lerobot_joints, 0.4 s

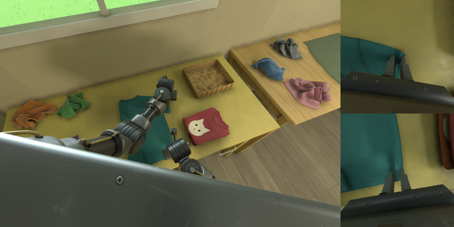R joints 7 3 -68 100 26 -87 11, 316 41 816, 22 14 -97, 52 -86 0, 16. L joints 28 -8 -17 60 18 -74 6, 622 132 817, 26 2 -96, 10 -99 0, 16. Torso joints 884. Base. Head 12 60. Camera 115 13 1563, 49 10 -87, 20 -98 0
{"right_j1.pos": 6.7, "right_j2.pos": 3.5, "right_j3.pos": -67.6, "right_j4.pos": 100.1, "right_j5.pos": 25.7, "right_j6.pos": -87.1, "right_j7.pos": 11.4, "right_grip.pos": 15, "left_j1.pos": 27.8, "left_j2.pos": -7.6, "left_j3.pos": -16.9, "left_j4.pos": 60.4, "left_j5.pos": 18.1, "left_j6.pos": -74.4, "left_j7.pos": 6.4, "left_grip.pos": 14, "t1.pos": 884.1, "forward.pos": 0.0, "left.pos": 0.0, "turn_left.pos": 0.0, "pan.pos": 11.6, "tilt.pos": 60.1}

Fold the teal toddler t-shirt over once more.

{"right_j1.pos": 7.0, "right_j2.pos": 3.3, "right_j3.pos": -68.3, "right_j4.pos": 99.7, "right_j5.pos": 25.9, "right_j6.pos": -87.0, "right_j7.pos": 11.9, "right_grip.pos": 8, "left_j1.pos": 27.4, "left_j2.pos": -7.4, "left_j3.pos": -16.4, "left_j4.pos": 60.7, "left_j5.pos": 17.8, "left_j6.pos": -74.3, "left_j7.pos": 6.1, "left_grip.pos": 8, "t1.pos": 883.9, "forward.pos": 0.0, "left.pos": 0.0, "turn_left.pos": 0.0, "pan.pos": 11.5, "tilt.pos": 60.1}
